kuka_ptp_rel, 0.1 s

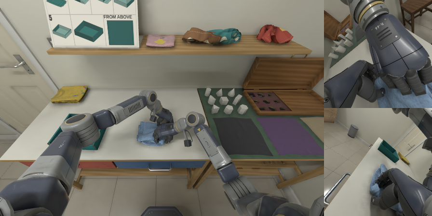R joints 20 29 -43 79 -119 77 117, 467 -1 820, 2 17 -99, 9 98 17, 33, tips 15 23 124, 21 71 125, 4 70 125, -13 71 122, -27 73 109. L joints 8 69 -83 45 92 -62 -55, 568 -10 819, -1 17 -99, -7 98 17, 33, tips 15 -22 124, 21 -71 125, 4 -70 126, -13 -71 122, -27 -73 109. Torso joints 583. Base. Head 0 46. Camera 115 0 1445, 70 0 -72, 0 -100 0

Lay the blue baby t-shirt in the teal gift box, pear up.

R: GRIP(33.4)
R: SET_middle({middle_x 1.0, middle_y 0.8, middle_z -0.4})
L: GRIP(32.6)
